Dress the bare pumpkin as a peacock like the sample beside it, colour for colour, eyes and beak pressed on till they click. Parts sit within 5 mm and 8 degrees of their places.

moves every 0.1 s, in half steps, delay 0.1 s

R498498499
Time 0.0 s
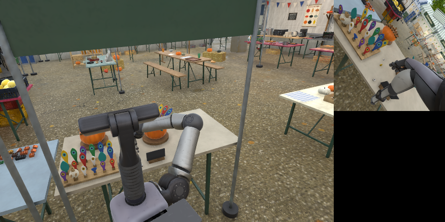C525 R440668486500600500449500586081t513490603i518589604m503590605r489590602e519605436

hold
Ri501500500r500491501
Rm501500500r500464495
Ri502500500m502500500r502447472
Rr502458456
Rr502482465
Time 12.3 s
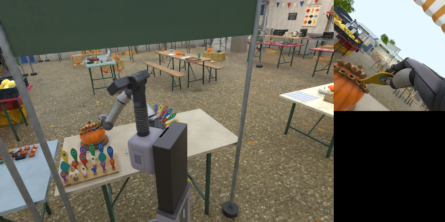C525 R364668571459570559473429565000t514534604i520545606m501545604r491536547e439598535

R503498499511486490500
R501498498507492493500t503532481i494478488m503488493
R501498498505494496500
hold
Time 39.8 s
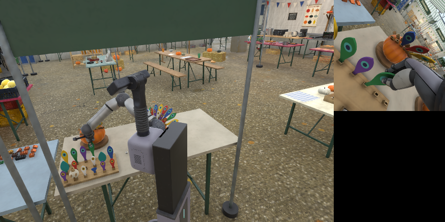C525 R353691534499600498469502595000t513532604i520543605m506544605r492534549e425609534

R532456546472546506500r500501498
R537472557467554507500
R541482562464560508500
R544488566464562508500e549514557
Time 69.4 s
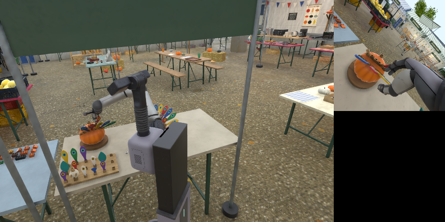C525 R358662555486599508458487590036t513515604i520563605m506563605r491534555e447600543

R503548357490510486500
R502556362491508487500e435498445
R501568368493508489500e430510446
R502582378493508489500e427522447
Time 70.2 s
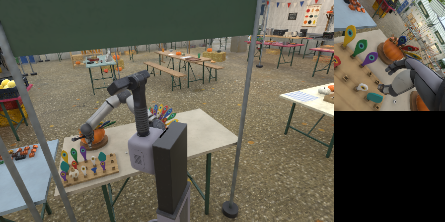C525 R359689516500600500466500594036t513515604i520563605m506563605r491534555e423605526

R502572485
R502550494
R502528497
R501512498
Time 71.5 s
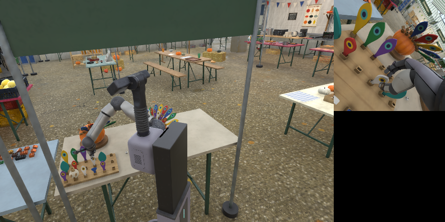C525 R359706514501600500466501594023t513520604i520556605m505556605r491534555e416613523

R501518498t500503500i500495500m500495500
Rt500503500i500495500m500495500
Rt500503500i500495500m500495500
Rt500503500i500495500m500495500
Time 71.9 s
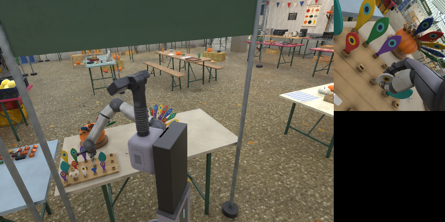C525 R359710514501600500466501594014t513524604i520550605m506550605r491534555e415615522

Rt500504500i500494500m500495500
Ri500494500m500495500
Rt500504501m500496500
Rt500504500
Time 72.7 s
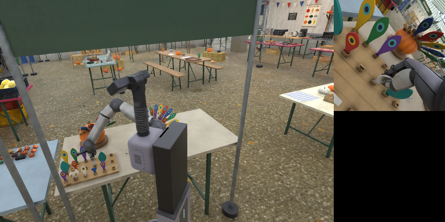C525 R359710514501600500466501594000t513529604i521541605m506542604r491534554e415615522

R501484498m497485491r500500498
R501464498i494483491r500500498e514484509
R502436501r500500498e525468513
R504410505501500503500r500500498e539454517
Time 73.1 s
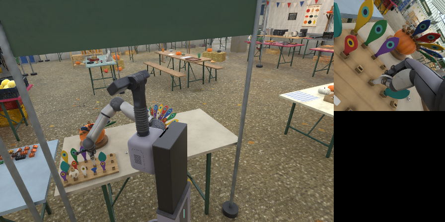C525 R359706514501600500466501594000t513530604i520541605m505541604r491534552e415614523

R507386519498500506500e558440527
R513372536499498509500t505531483i494484492r500501498e576436536
R518366561499496513500e596438551
R525372580498494518500e610446562
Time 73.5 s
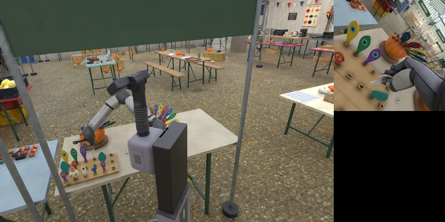C525 R361684520496600499465499594000t512530604i520541605m505542605r491535549e429602529

R532382596498494522500r500501498e620462571
R534392607497494524500
R536402615497492527500
R537410621497492527500
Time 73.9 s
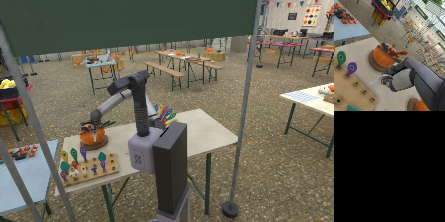C525 R366664538482598497461496592000t512530604i520541605m505542605r491536547e450597542

R539420626498492529500e629534572
R541428630498492529500e624558574
R540440634497490531500e616598585
R541452637497490531500e605634585
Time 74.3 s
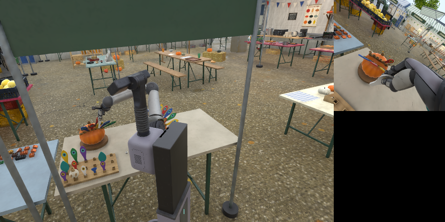C525 R372651560465593493457490590000t512530604i520541605m505542605r491536547e472606555

R541468644497490534500e591656574
R545486649497492534500e577650551
R541506649497492534500
R533524642496492533500
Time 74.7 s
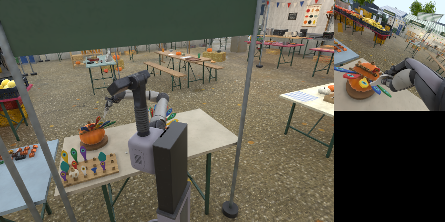C525 R378647583449586489455484588000t512530604i520541605m505542605r491536547e484626564

R511546621498492529500
R487564599498494525500
R458582566499494521500
R439592537499496516500
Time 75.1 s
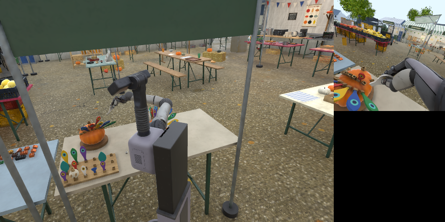C525 R379655603436575484453478586000t512530604i520541605m505542605r491536547e489638566

R435586513
R440572498
R452552491501500503500
R464540489
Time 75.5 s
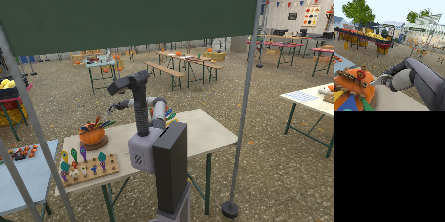C525 R367670606432572483454476585000t512530604i520541605m505542605r491536547e477634567

R478524491
R487514494
R493504496
hold
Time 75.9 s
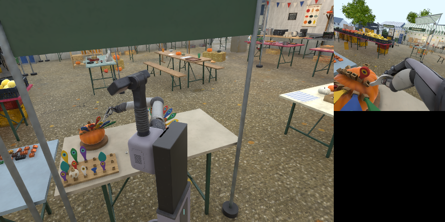C525 R364674606432571483454476585000t512530604i520541605m505542605r491536547e474634568

hold
R499498497
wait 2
R498500496
R493502496497504501500
R490504494497508501500
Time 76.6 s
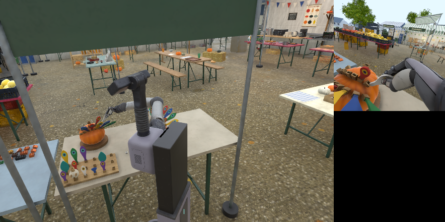C525 R364674606432571483454476585000t512530604i520541605m505542605r491536547e473634568

R489504495496510502500
R489506495
R490506496t506531483i494483491
R489508495
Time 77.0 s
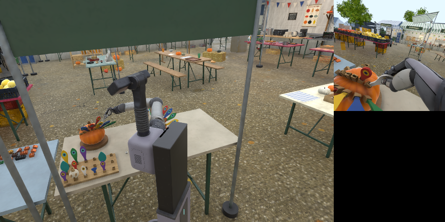C525 R362675605430570485458477588000t512530604i520541605m505542605r491536547e471636568

R490508494
R490508494
R492508495
R492508495
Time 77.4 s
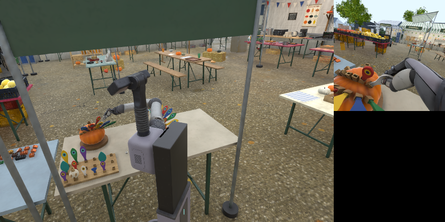C525 R360677605430570485458477588000t513530604i520541605m505542605r491536547e470636568

R492508495
R490508494
R492510495
R492508495
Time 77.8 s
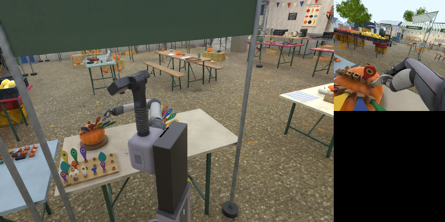C525 R358679604430570485458477588000t513530604i520541605m505542605r491536547e468637568

hold
hold
hold
Rt504524490i496487494m498488493
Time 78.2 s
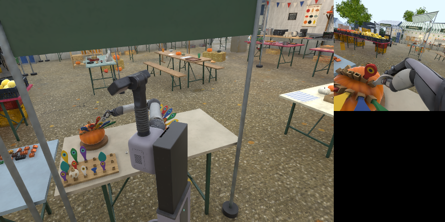C525 R358680604430570485458477588000t513530604i520541605m505542605r491536547e467638568

Rt501509497i499495498m499496498
Rt500499500i500501500m500501500
Rt500498500i500502500m500502500
Rt500497500i500504501m500503500
R501496498t500497499i500504500m500504499
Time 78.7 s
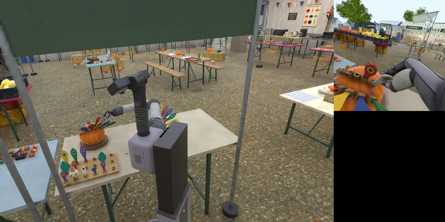C525 R357680604430570485458477588003t512528604i520543606m506544605r491536547e467638568

R504494500t500489500i499514500m500514500r500499504
R507490500t500487501i500516500m500517501
R513486501t500492501i500515500m500514501r500499505
R519478503r500499504
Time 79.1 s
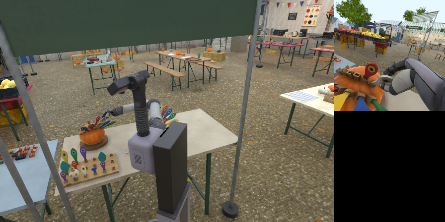C525 R358679604430570485458477588029t512517604i520558606m506559605r491535551e468637568

R533460507r500499504
R546446506
R550438489501502498500
R541440465502502494500
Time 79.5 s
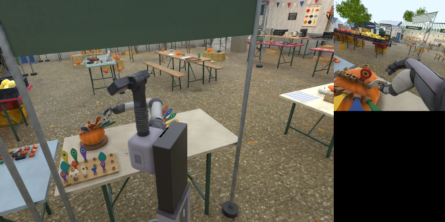C525 R364672606430570485459477588035t512515605i520563606m506563606r491534555e476635568

R523448430500502488500
R503454398500502486500
R489464372499504483500
R479472357500506481500
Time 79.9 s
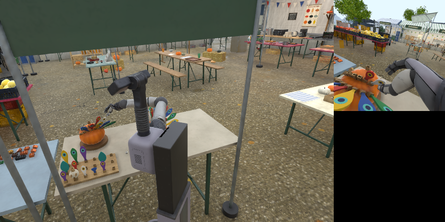C525 R368664593435575486458480589036t512515605i520563606m506563606r491534555e480633567

R476484350498506480500
R476492347499506478500
R475502349499506478500
R475510349501504479500
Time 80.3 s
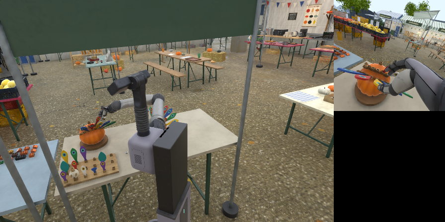C525 R364661568444582488460485590036t512515605i520563606m506563606r491534555e471623564

R475520349498504480500
R475528349498504480500
R475536352498506480500
R477542353500504481500e385466434
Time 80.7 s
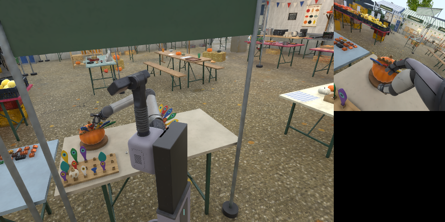C525 R360665542454588490461490592036t512515605i520563606m506563606r491534555e453612556

R477548357500504481500e385480427
R477556360500504481500e385492420
R476562362497506482500e386504411
R478568363499504483500e391516407
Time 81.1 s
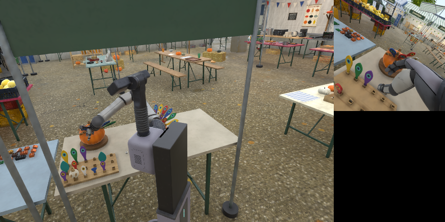C525 R356674518464593491463495593036t512515605i520563606m506563606r491534555e433610542

R480576371499504483500e400530408
R484582383500504486500e411540413
R487584412499504487500e427546428
R490580437e446546447
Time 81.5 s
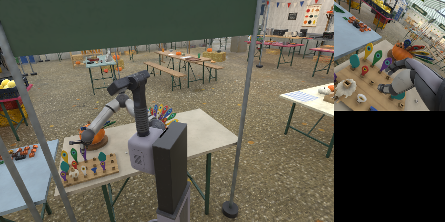C525 R353688496473596492466498594036t512515605i520563606m506563606r491534555e416616527

R495566466
R499550483
R502528494
hold
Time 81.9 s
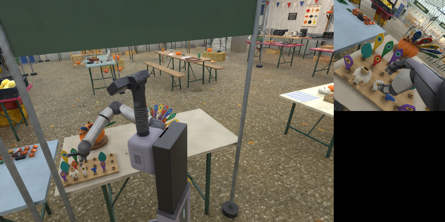C525 R352699490475596491466500594036t512515605i520563606m506563606r491534555e412621523

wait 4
R502498501
hold
hold
hold
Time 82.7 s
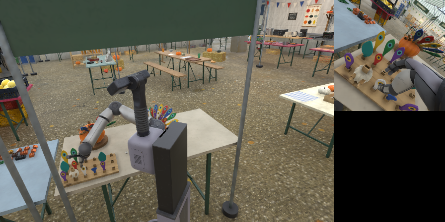C525 R352700490475596491466500594036t512515605i520563606m506563606r491534555e412621523

R503510499501500498500t500505500i500494500m500495500
R503522499t500506500i500493500m500494500
R503536499t500506500i500493500m500494500
R503544499t500505500i500493500m500494500
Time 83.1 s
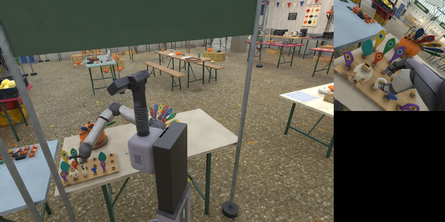C525 R352702490476597492466500594026t513520605i520558606m506558606r491534555e411622522

R503542499t500504500i500493500m500494500
R503534499t500504500i500493500m500494500e492524502
Rt500504500i500493500m500494500e497516505
Rt500505500i500493500m500494500
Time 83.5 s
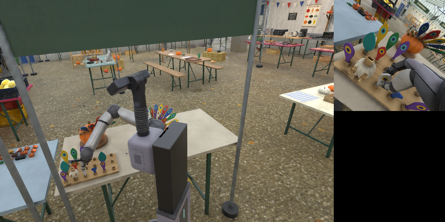C525 R352709490476597492466500594012t513525605i520548606m506550606r491534555e409627522

R501500498t500505500i500493499m500494499
Rt500505500m500494499
Rt500505500m500495500
Rt501513495i498493497m499495497r500500499
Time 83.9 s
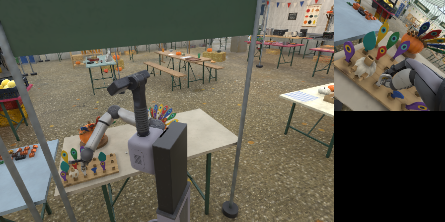C525 R352710490476597492466500594002t513529605i521543606m506544606r491534555e409627522

Rt503525488i496487494m498490493r500500498
Rt505533480i494482491m498485489r500500497
Rt505532482i493484492m500486491
Rr500500498
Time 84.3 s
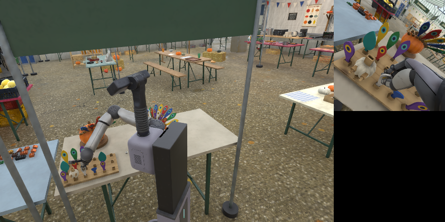C525 R352710490476597492466500594000t513531604i521542605m504543604r491534553e409627522

Ri494483491r500500498
R501496498r500500498
R501482498498500499500
R501462498r500501498
R501434503
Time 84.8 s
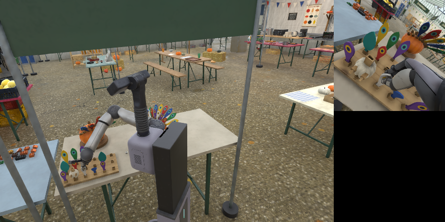C525 R352708490476597491466500594000t512531604i520542605m505543604r491534550e410625522

R498408506
R493382522503498499500r500501498e539442525
R490366539506498499500e546440532
R484364563507496500500e553444540
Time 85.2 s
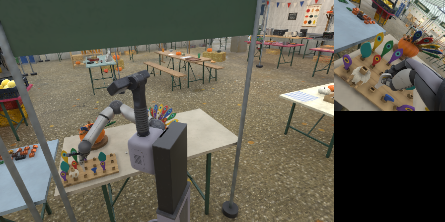C525 R351692493476597492466500594000t512531604i520542605m505543604r491535548e416616526

R478368580507496500500e554452541
R472380596510494499500e553464540
R469390608512494500500e549472538
R468398617513494499500e543482537
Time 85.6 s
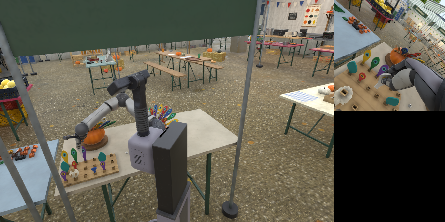C525 R348672505477597495463496593000t512531604i520542605m505543604r491535547e423610531

R466404621513494499500e536488532
R466410625513494499500e528494527
R465414627514494500500e519500522
R464420631514494500500
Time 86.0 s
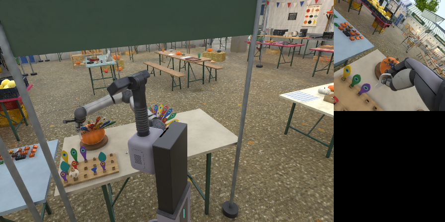C525 R342655526478597501460490591000t512531604i520542605m505543604r491535547e430607537

R463428633514492500500
R463442637514492500500
R463458637516492501500
R466490632514494500500
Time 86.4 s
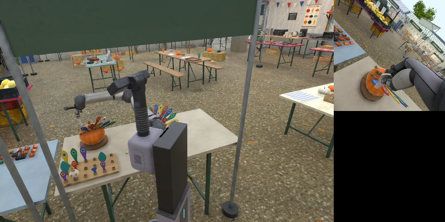C525 R335642553478597508455482588000t512531604i520542605m505543604r491535547e430609540

R471524624514494500500e478548517
R479564608
R487590591509498501500t504531483i495482491r500501500
R493596564
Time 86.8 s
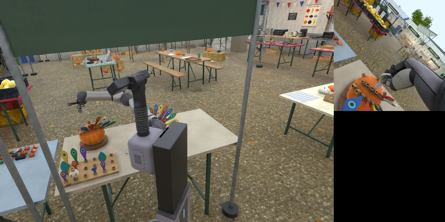C525 R330645572478597514453477585000t512531604i520542605m505543604r491535547e427616542

R498588541504498500500
R501568524
R502552515
R502534508
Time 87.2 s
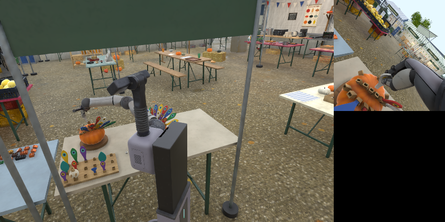C525 R329661582478596516452475584000t512531604i519542606m505543604r491536547e426623545

R501520503
R501508498
hold
R502498497
